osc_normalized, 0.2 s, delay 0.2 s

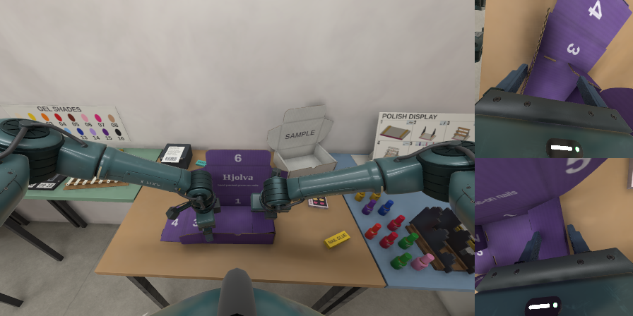R 482 -97 894, 40 -1 -92, -2 -100 0, 52. L 442 96 884, 13 2 -99, 97 22 13, 98. Base. Head 0 40. Camera 112 0 1433, 77 0 -64, 0 -100 0

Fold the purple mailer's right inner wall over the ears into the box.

[0.020, -0.024, -0.070, -0.116, -0.102, 0.014, 0.43, 0.000, 0.000, 0.000, 0.000, 0.000, 0.000, -0.78, 0.000, 0.000, 0.000, 0.000, 0.000]
